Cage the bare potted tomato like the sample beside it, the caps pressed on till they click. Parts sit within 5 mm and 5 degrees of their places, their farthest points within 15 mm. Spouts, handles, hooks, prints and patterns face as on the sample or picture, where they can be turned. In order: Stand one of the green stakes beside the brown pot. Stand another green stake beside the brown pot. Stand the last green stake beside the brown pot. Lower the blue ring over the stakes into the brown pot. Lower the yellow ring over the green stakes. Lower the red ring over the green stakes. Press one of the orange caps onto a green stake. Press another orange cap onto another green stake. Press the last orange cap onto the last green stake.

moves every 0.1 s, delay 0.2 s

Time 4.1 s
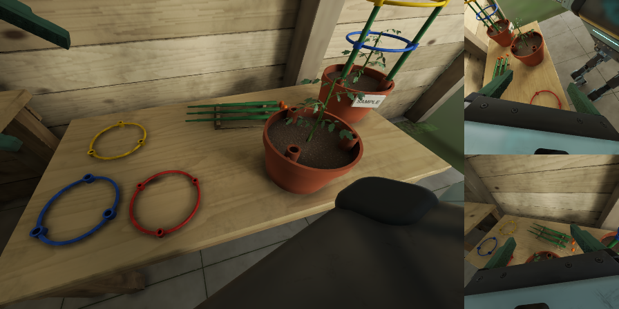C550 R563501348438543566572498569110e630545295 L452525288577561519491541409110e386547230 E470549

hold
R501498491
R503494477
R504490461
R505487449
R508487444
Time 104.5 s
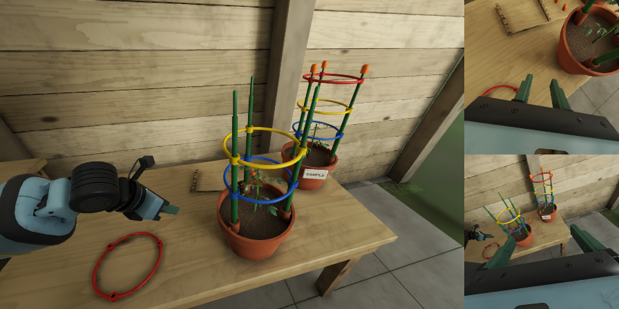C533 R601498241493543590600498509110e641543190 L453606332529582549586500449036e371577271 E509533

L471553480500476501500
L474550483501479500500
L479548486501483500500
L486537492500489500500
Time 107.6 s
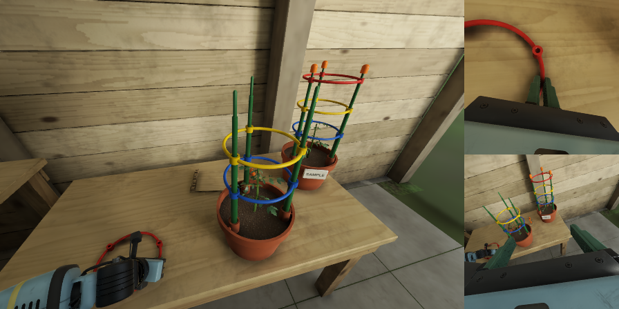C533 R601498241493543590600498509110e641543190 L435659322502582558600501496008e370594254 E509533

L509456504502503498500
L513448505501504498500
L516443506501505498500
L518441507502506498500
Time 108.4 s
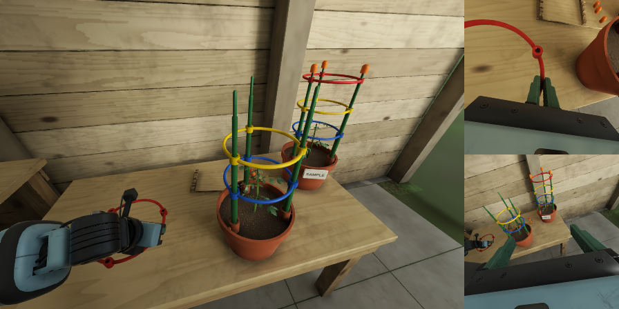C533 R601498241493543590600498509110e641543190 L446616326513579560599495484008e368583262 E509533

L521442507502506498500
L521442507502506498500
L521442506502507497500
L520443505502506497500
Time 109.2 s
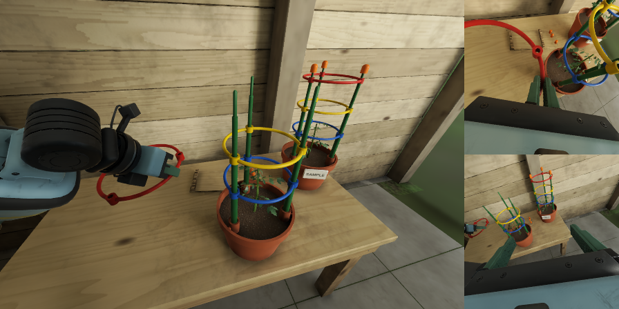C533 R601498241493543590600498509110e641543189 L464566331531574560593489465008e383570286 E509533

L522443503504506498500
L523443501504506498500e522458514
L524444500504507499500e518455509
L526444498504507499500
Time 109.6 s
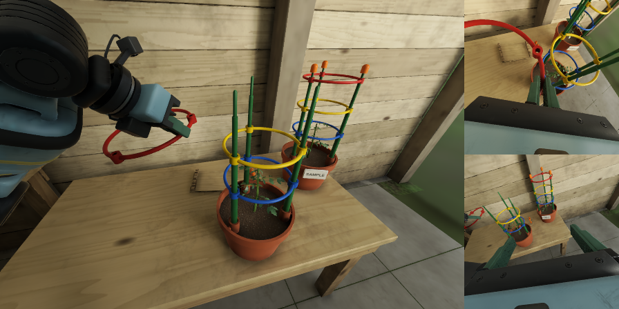C533 R601498241493543590600498509110e641543189 L474541332540570559588487455008e395558296 E509533

L530447496504508500500
L538455495504509502500e532459504
L546465494503509504500e535459501
L553477494500510506500e545468502
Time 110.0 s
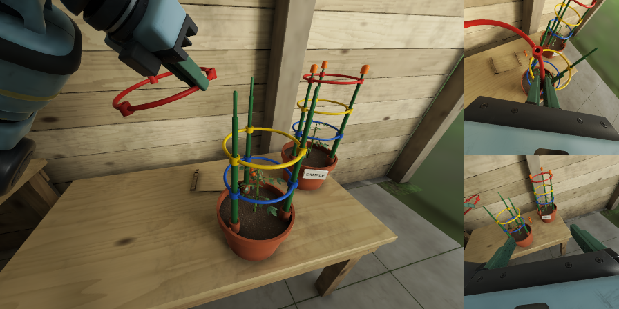C533 R601498241493543590600498509110e641543190 L487517331547567558582490444008e406539300 E509533

L558488496498512508500e552474501
L560499498496512509500
L559504498495511509500
L551508499496510508500
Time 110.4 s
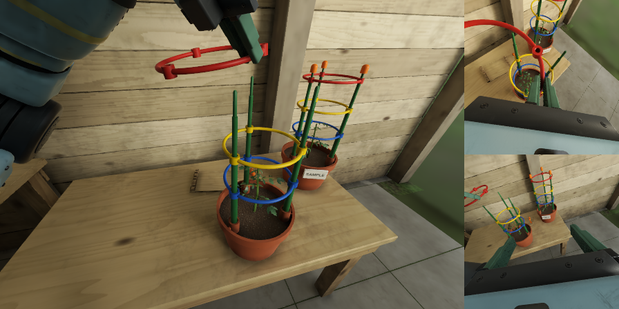C533 R601498241493543590600498509110e641543189 L510508329549573549573497431008e425524301 E509533

L541509499497508506500
L527511500498505503500
L516513501499503502500
L507510501
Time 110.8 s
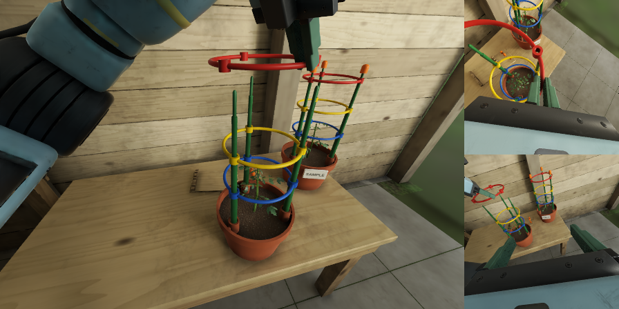C533 R601498241493543590600498509110e641543190 L531512328546581537563500422008e447519298 E509533

L503505500500501500500
hold
hold
hold
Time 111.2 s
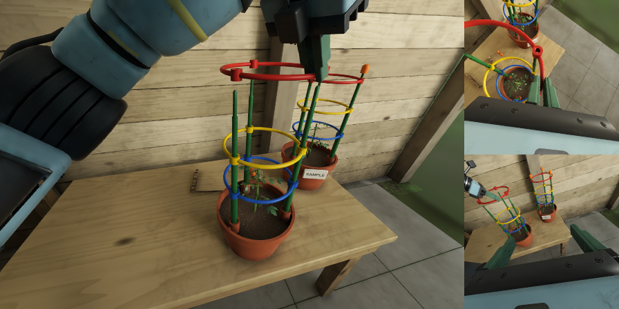C533 R601498241493543590600498509110e641543189 L534516329546581535561500421008e451520298 E509533

L499504501
L498508502499501501500
L499511502
L500512500
L500512499
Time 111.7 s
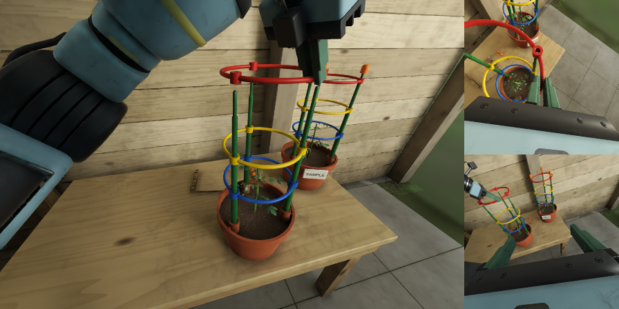C533 R601498241493543590600498509110e641543190 L534517329546582535560500420008e450522299 E509533

L500514500
L500518500
L500522499
L500521499
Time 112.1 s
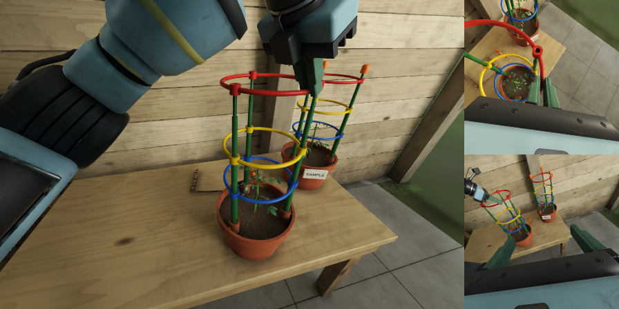C533 R601498241493543590600498509110e641543190 L534523329546582534560500420008e449525300 E509533

L500516499
L500510500
L500506500
hold
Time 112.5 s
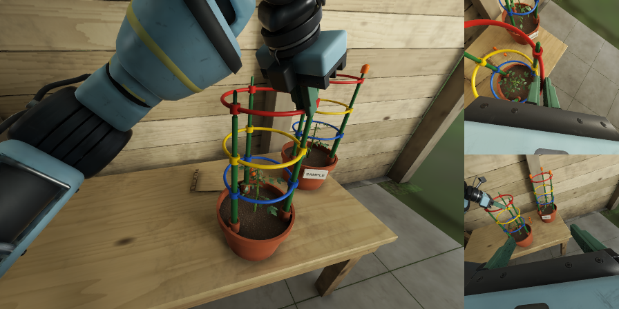C533 R601498241493543590600498509110e641543189 L534531329546582534560500420008e447531303 E509533

hold
L500501500499500500522
hold
hold
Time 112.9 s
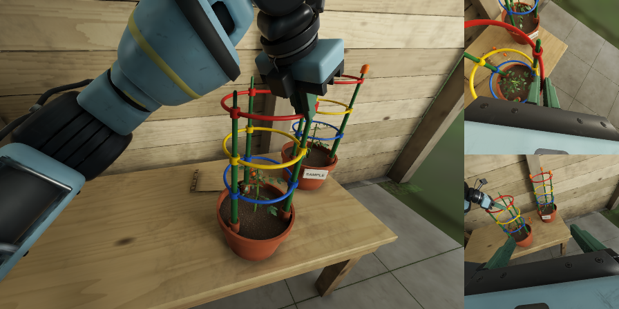C533 R601498241493543590600498509110e641543190 L534532329546582535560500420008e446532303 E509533

hold
L499498499
L495492496
L489484492
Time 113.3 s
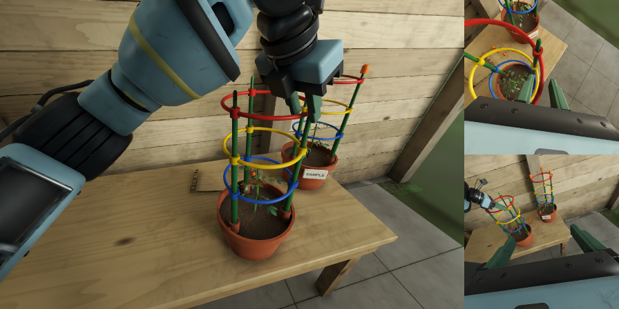C533 R601498241493543590600498509110e641543190 L534533329546582534560499420030e446532303 E509533

L480478487
L472477483500502500500e479489499
L461482479500504499500e466493500
L453490477500505499500e452494498
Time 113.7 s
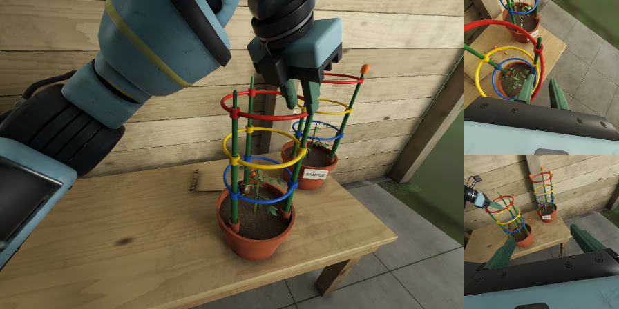C533 R601498241493543590600498509110e641543190 L529527326546582534560499420030e443530302 E509533

L448500479500506500500e447502497
L447506483500506500500
L448513494499506500500
L451516504500505501500
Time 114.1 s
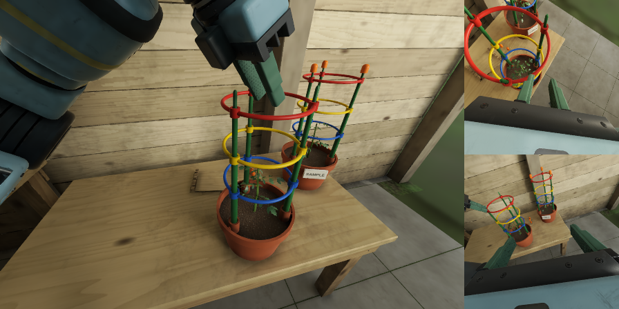C533 R601498241493543590600498509110e641543190 L510522316549581531555499416030e424528302 E509533

L459514506500504501500
L471510504
L486506502500501501500
L496502500
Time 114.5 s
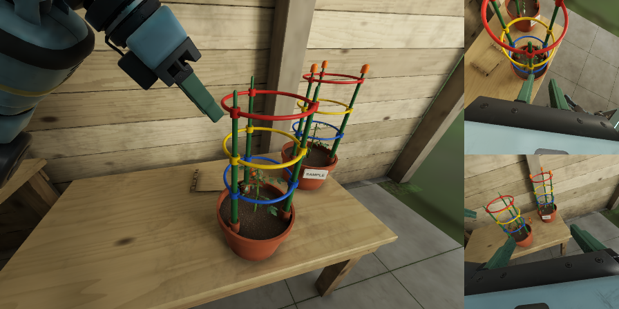C533 R601498241493543590600498509110e641543189 L489527315551581528548500412030e406537299 E509533

hold
hold
hold
B501499505
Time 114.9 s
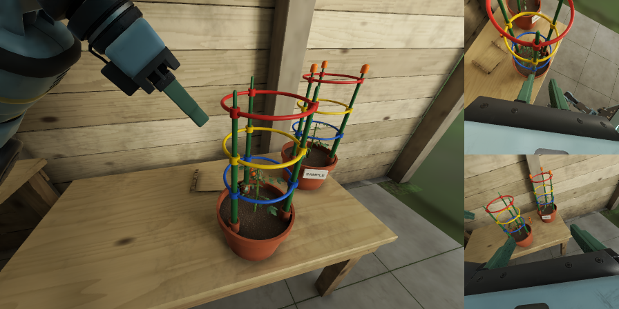C533 R601498241493543590600498509110e641543190 L485529316551582528547500412030e403539299 E509533

B501496514
L501500501 B502493524
B504490533
B505487541
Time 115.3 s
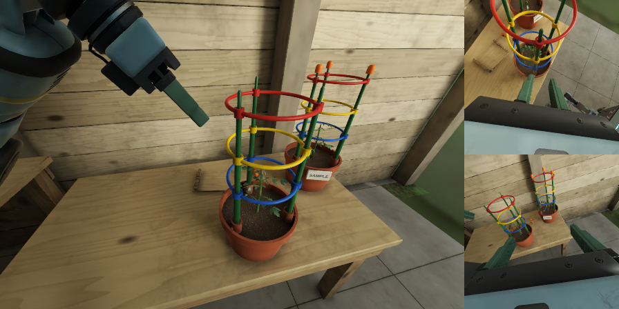C533 R601498241493543590600498509110e641543188 L485529316551582528547500412030e404539299 E509533

B505485550
B506483558
B507481564
B508479569
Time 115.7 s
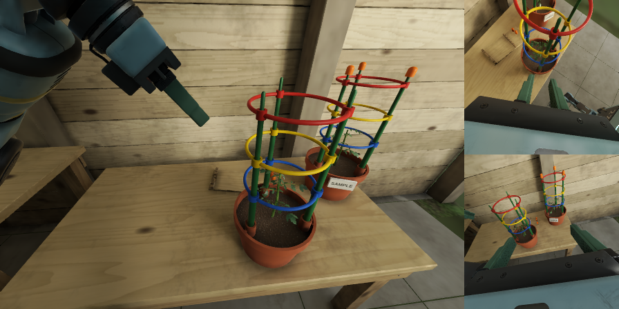C533 R601498241493543590600498509110e640543186 L485529316551582528548500412030e404539300 E509533

B509478573
B510477577
B510477579
B509476581
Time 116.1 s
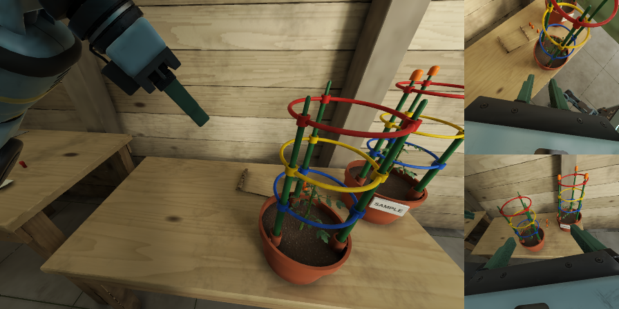C533 R601498241493543590600498509110e639543185 L485529316551582528548500412030e405539301 E509533

B509476580
B509477579
B509478576
B509478573
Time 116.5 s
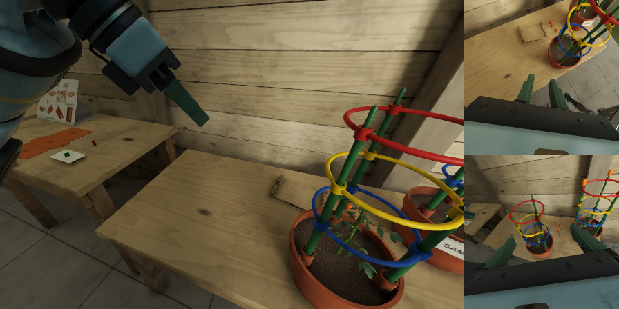C533 R601498241493543590600498509110e639543185 L485529316551581528547500412030e405539301 E509533

B508480567
B507482561
B506484554
B505486546
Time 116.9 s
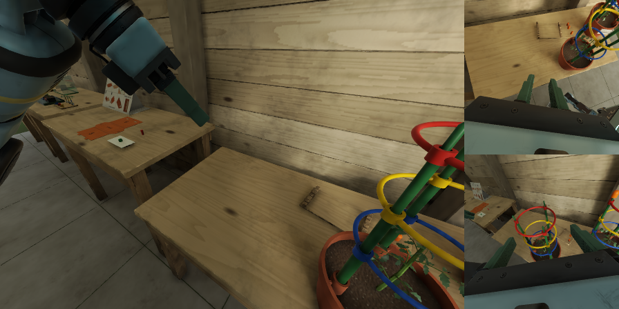C533 R601498241493543590600498509110e640543186 L485529316551582528547500412030e404539300 E509533

B504489538
B503491529
B502494520
B501497510
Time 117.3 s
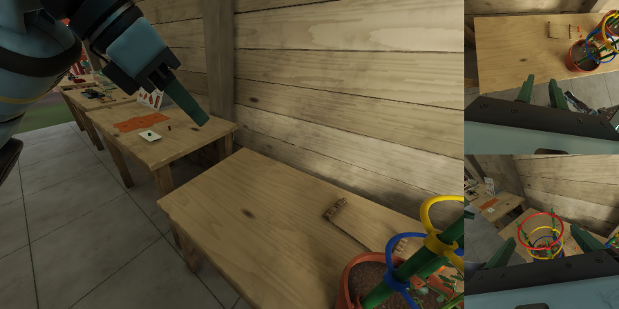C533 R601498241493543590600498509110e640543188 L485529316551582528547500412030e403539299 E509533

hold
hold
hold
hold
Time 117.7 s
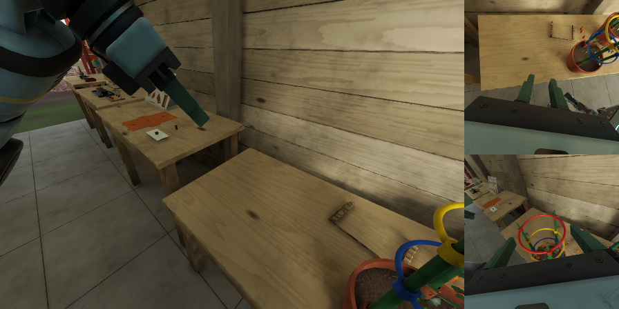C533 R601498241493543590600498509110e641543190 L485529316551582528547500412030e403539299 E509533

hold
E490498
E466491
E433482
E401472
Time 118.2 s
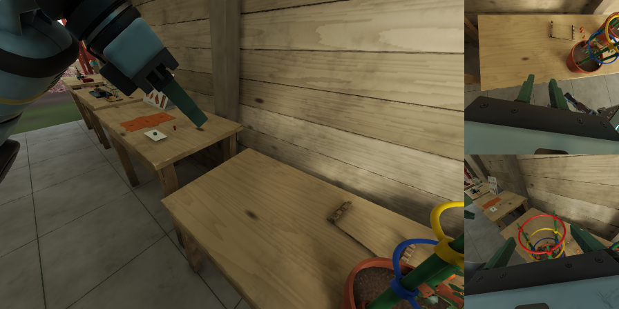C533 R601498244491543590599498511110e642543192 L483529316550582529549500413030e401539297 E507533

E380466
E372464
E381467
E405473
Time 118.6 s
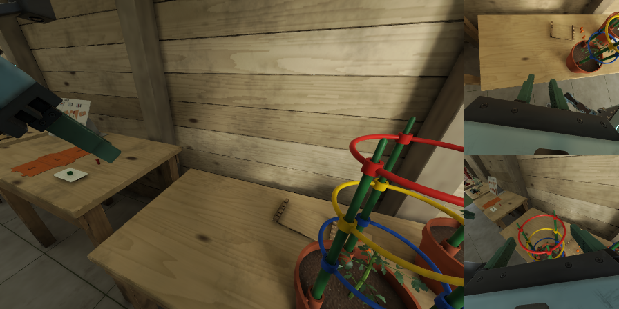C526 R585501283455543579587498550110e644546253 L449532302534582547580500440030e382541251 E484526

E441483
hold
hold
hold
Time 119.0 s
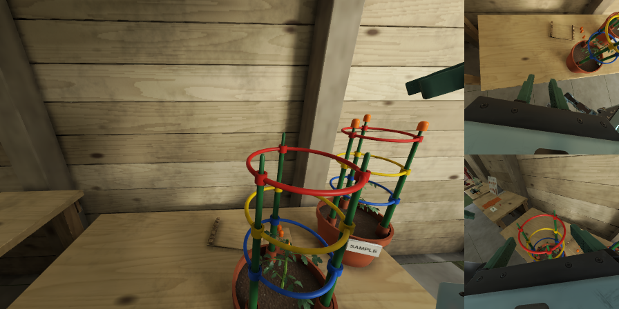C520 R558503312429543556561498579110e623548306 L425534277514582556597500475030e382544205 E461520

hold
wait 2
R497506512499502500460
R493510526498504500460
R487501539498506500460
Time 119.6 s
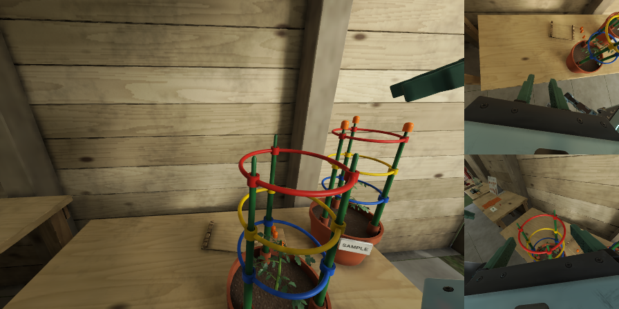C520 R556504313428543554559498580110e622548309 L424534276513582556597500477030e382544202 E460519

R484492548498508500460
R496504549495511498467
R511524548491512495500
R522539543488512493500
